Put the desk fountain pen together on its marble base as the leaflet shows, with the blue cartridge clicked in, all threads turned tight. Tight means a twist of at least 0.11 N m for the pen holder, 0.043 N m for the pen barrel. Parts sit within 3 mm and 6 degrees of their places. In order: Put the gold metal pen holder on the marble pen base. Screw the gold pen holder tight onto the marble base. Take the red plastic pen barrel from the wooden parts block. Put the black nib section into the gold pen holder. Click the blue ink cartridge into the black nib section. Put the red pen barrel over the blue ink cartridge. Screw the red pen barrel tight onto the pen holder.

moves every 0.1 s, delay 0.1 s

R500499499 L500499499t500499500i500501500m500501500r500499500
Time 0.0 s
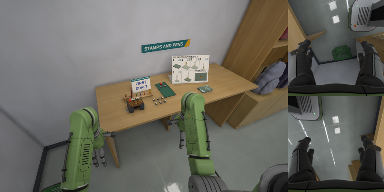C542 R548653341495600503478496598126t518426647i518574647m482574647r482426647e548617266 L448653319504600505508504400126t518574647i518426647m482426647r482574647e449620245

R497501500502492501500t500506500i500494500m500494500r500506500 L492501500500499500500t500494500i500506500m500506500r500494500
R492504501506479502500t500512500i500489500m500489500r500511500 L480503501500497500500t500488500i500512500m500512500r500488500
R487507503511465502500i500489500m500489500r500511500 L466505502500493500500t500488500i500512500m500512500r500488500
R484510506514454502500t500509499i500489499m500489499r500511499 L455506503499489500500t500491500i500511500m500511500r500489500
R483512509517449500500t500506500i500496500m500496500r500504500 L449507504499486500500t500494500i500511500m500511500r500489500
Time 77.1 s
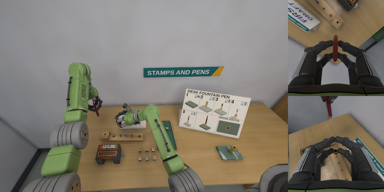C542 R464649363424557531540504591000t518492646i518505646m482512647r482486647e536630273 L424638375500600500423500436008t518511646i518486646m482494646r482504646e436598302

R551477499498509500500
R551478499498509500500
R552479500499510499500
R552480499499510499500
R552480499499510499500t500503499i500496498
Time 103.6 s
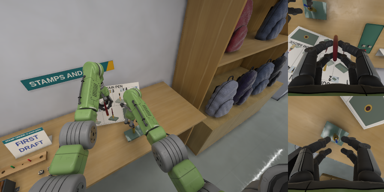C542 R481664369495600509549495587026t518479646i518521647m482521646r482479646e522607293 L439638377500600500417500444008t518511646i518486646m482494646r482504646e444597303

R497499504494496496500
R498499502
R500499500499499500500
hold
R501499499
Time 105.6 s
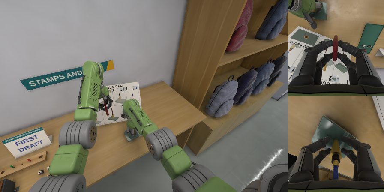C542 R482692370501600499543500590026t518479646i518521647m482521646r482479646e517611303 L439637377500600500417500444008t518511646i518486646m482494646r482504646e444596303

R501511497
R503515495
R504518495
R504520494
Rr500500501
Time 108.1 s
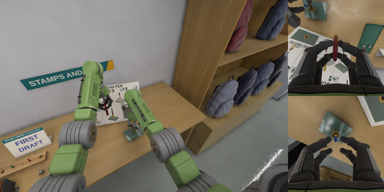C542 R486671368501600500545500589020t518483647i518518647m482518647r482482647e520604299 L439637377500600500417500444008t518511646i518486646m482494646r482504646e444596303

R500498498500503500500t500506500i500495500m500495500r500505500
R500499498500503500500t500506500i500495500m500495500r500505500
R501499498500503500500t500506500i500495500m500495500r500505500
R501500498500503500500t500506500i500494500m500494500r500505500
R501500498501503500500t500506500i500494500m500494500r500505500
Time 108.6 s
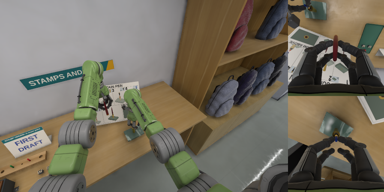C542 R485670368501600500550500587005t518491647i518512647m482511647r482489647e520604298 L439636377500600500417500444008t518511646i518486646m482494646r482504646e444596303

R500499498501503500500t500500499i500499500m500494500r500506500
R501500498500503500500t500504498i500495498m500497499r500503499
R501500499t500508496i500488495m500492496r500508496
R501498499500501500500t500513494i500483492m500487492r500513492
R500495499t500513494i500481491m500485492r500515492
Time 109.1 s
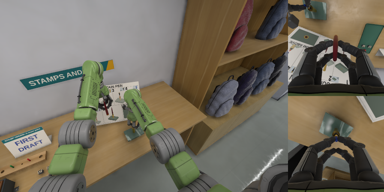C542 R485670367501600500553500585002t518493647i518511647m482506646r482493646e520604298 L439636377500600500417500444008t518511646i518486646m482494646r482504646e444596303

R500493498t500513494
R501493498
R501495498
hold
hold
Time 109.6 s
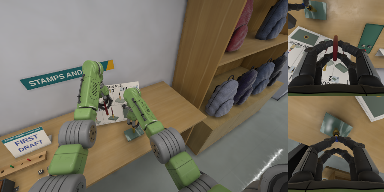C542 R485668367501600500554500584001t518493647i518510647m482505646r482494646e520603298 L439636377500600500417500444008t518511646i518486646m482494646r482504646e444596303

hold
R501503499
R501506499
R501507499
R501505499
hold
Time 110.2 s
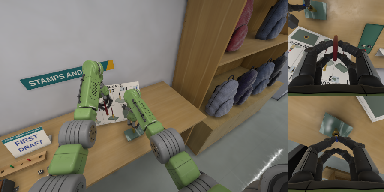C542 R485671367501600500554500584001t518493647i518510647m482505646r482494646e520604298 L439636377500600500417500444008t518511646i518486646m482494646r482504646e444596303

hold
R501501498500501500500t500509496i500486494m500489495r500511495
Rt500503498i500495498m500496498r500504498
R501499499t500499500i500501500m500501500r500499500
R501496499t500499500m500501500r500499500
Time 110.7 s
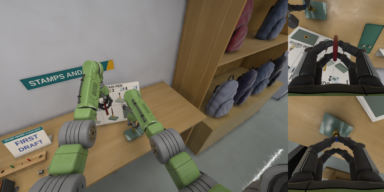C542 R485671368500600500554500584002t518492647i518511647m482506646r482494646e520604298 L439636377500600500417500444008t518511646i518486646m482494646r482504646e444596303

R500491498t500498500i500502500m500502500r500498500
R500487498500500501500t500498500i500502500m500502500r500498500
R502488497503501504500t500494500i500505500m500506500r500494500
R504492495507501508500t500489499i500510499m500512500r500489500
R505498493510501511500t500487499i500511499m500515500r500486500
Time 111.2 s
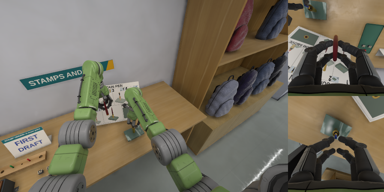C542 R486666367497600503555499583011t518488647i518515647m482510646r482489646e521603296 L439636377501600500417500444008t518511646i518486646m482494646r482504646e444596303

R506503493511502513500t500490500r500489501
R506507494512502514500i500504500m500507501
R505508495512502515500 L503500498500498500500
R504509496511501515500 L512503497500490500500
R504509496511501514500r500499500 L525506494500480500500e512508497
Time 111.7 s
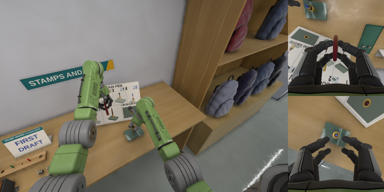C542 R487669365473593524558496581032t518476647i518524647m482524647r482477647e532616281 L440636377501600499419500442008t518511646i518486646m482494646r482504646e444596303

R504508495512502514500e509514485 L538509491500467501500e519509493
R504508494512502515500 L547509489500457501500e523509491
R505509494512502515500e509512481 L551509487501453500500e524511491
R505510494512501515500e507507486 L550511486501452499500e523514492
R503508496512501515500 L547515488500453499500
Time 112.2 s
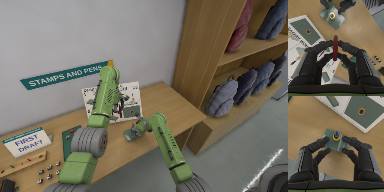C542 R488673364452577542561496579033t518476647i518524647m482524647r482476647e540626265 L461642373500600500473500404008t518511646i518486646m482494646r482504646e454602299

R502511495512502515500 L541522489500457499500
R502510496512501515500 L526521492500470500500
R502509497512501515500 L512516495500483500500
R501510496511501515500 L503508498
R501510496511501515500 L500502498500498499500
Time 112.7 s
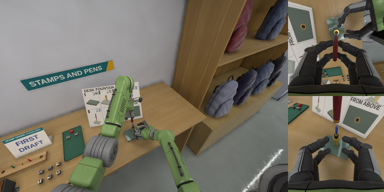C542 R489678363436552556564496577033t518476647i518524647m482524647r482476647e545633254 L476652369500600500528500404008t518511646i518486646m482494646r482504646e462611296

R501510497512500515500
R501510498512500515500
R499510498511501515500
R498509499511501515500
R498506501509500512500
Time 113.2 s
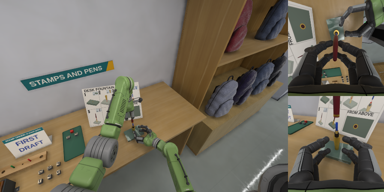C542 R489683363426521564566499575033t518476647i518524647m482524647r482476647e546643250 L476652369500600500529500404008t518511646i518486646m482494646r482504646e462612296

R498503502506500508500
R498501501
R498500499501500501500
hold
R499499498
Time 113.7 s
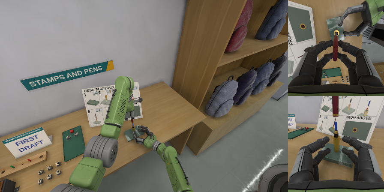C542 R488685363425509566566500575033t518476647i518524647m482524647r482476647e546647252 L476652369501600500528500404008t518511646i518486646m482494646r482504646e462612296

hold
hold
L499500499
R499499499 L498500499
L498499499
hold
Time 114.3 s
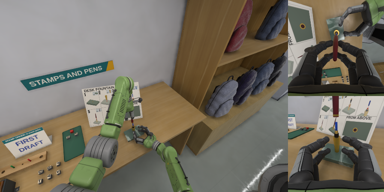C542 R488684363425509566566500575033t518476647i518524647m482524647r482476647e546647252 L476652369500600500528500404008t518511646i518486646m482494646r482504646e462612296

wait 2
R497499502 L502502498
R494498506 L503506497
R492499508 L502509497
R491500508 L500510498
R490500507 L500511498
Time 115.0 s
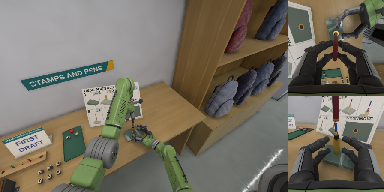C542 R486684366425509565566500575033t518476647i518524647m482524647r482476647e545647255 L477655369500600500528500404008t518511646i518486646m482494646r482504646e462614296

R491500506 L500511498
R494500504 L500509498
R496499503 L499506499
R497500501
hold
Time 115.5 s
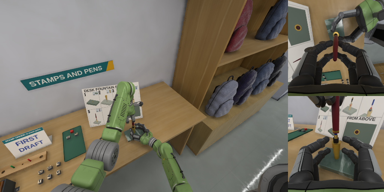C542 R482685369425509566566500575033t518476647i518524647m482524647r482476647e544647259 L477660369500600500528500404008t518511646i518486646m482494646r482504646e462616295

hold
hold
Rt500505500i500495500m500494500r500505500 L500501498i500520490m500519490r500480489
L500504498t500488495i500521490
Rt500505500i500495500m500494500r500505500 L500505498t500487494
Rt500505500i500495500m500494500r500505500 L499505499
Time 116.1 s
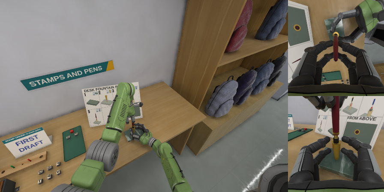C542 R482685369425509566566500575026t518479647i518521647m482520647r482479647e544647259 L477661369500600500528500404008t518511646i518487646m482494646r482504646e462617295

Rt500505500i500495500m500494500r500505500 L499504499
Rt500505500i500495500m500499500r500505500 L499502499
Rt500505500i500495500m500500499r500506500 L500502498
Rt500505500i500495500r500501500
Rt500505500i500499500
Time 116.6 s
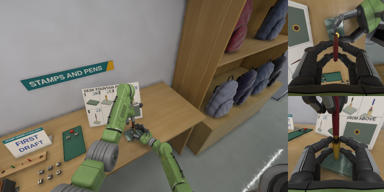C542 R482685369425509566566500575013t518486647i518515647m482518648r482484647e544647259 L477663369501600500528500404008t518511646i518487646m482494646r482504646e462618295

Rt500503499i500494498m500493498r500507498
Rt500508496i500486494m500484495r500516494
Rt500512493i500479490m500478491r500522490 L499501498500501501500
R500499499i500480491r500520491 L499501499500502501500
Rt500512494 L500502499500503500500
Rr500521491 L500502499500505500500
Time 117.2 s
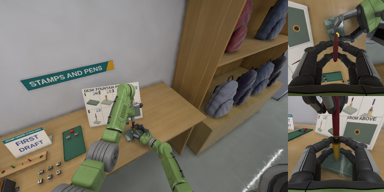C542 R482685369425509565566500575009t519489646i518514646m482516647r482486647e544647259 L477663369500600500527500404008t518511646i518487646m482494646r482504646e462618295

Rt500513495i500479491m500478491r500522490 L499501499500507500500
Rt500513494i500479490 L499501499500510500500
Ri500478490m500478490r500523489 L499502501500516501500
L499502503500525501500
L500501505500539501500
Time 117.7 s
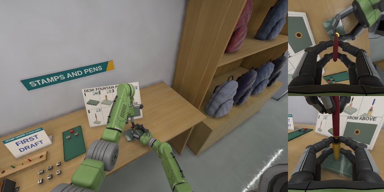C542 R482685369425509566566500575009t519489646i518513646m482516647r482486647e544647259 L477663370500600500507500400008t518511646i518487646m482494646r482504646e462617295

L501502506500551500500
L503502507500558500500
L505502506500560501500
L507501505500560501500
L509501504500560500500
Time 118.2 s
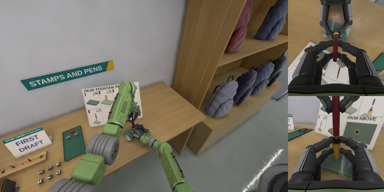C542 R482685369425509566566500575009t519489646i518513646m482516647r482486647e544647259 L478663374500600500423500436008t518511646i518487645m482494646r482504646e463612298

L510501502501560500500
L510502499501560500500
L510502497500560500500
L509502495500560500500
Re500501501 L508502493501560500500e504494495
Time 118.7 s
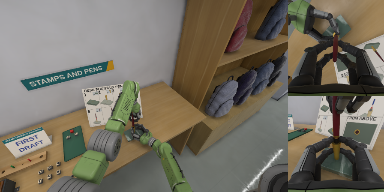C542 R482685369425509566566500575008t519489646i518513646m482516647r482486647e544647259 L483663375500600500407500537008t518511646i518487646m482494646r482504646e465607300

L507502491501560500500
L506502489500560500500
L504502489500560500500
L502502488500560500500
L500502488500560500500
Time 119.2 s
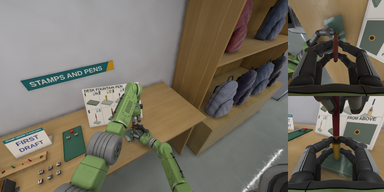C542 R482685369425509565566500575008t519489646i518513646m482516647r482486647e544648259 L486663371500600500487500599008t518511646i518487645m482494646r482504646e466605296

L498502488500560500500
L496502488500560500500
L494502490500560500500
L492502491500560500500
L491501493499560501500e495501497
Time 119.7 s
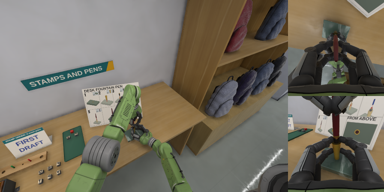C542 R482685369425509565566500575008t519489646i518513646m482516647r482486647e544648259 L484663367500600501581499559008t518511646i518487646m482494646r482504646e465604291

L490501495499560501500e496503499
L490502498499560500500e495504500
L490502499500559500500e495501501
L491502500500552500500i500519491
L493501501500541500500
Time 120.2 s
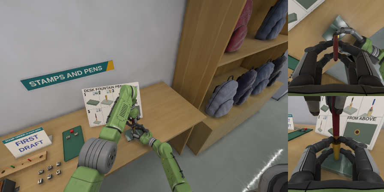C542 R482685369425509565566500575008t519489646i518513646m482516647r482486647e544648259 L480663366500600501591500459008t518511646i518487646m482494646r482504646e463605290

L496501500499524500500
hold
L499501498500502501500
hold
hold
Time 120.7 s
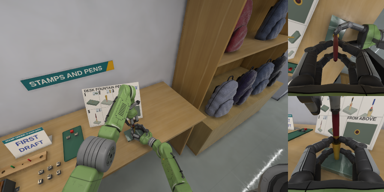C542 R482685369425509565566500575008t519489646i518513646m482516647r482486647e544648259 L478663366500600500576500435008t518511646i518487645m482494646r482504646e462603290

L500501498499494500500t500490496i500515494m500515493r500484492
L502501498499486500500t500497499i500505499m500505498r500495498
L504501497500469500500t500501500i500499500m500499500r500501500
L507500496500452500500t500501500i500499500m500499500r500501500
L509500496500443500500t500502500i500498500m500498500r500502500
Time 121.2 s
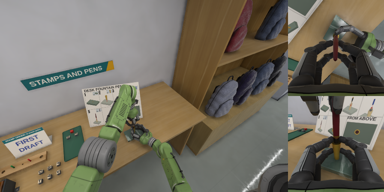C542 R482685369425509565566500575008t519489646i518513646m482516647r482486647e544648259 L480663366500600500592500461011t518512646i518486646m482492646r482506647e463604290

L510498498500442500500t500502500i500498500r500502500
L509498500500442500500t500506500i500494500m500493500r500507500
L508497502500442500500t500506500i500493500m500491500r500512500
L507498504500442500500t500504500i500495500
L506498506500442499500t500501500i500499500m500495500
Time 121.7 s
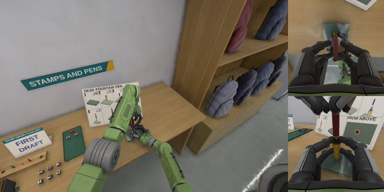C542 R482685369425509565566500575008t519489646i518513646m482516647r482486647e544648259 L484663367500600500580500560023t518519646i518479646m482485646r482514647e465608291

L504499506500442499500i500502500m500497500
L502499507500443500500i500503500
L500499507500443500500
L499499507500442500500
L497499507500442500500
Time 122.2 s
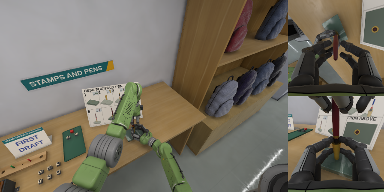C542 R482685369425509565566500575008t519489646i518513646m482516647r482486647e544648259 L486663371500600500489500599022t518519646i518481646m482481646r482519647e467609296

L495499506500442500500
L493499505501442500500
L492499503500442500500
L492499502500442500500
L491499501500443500500
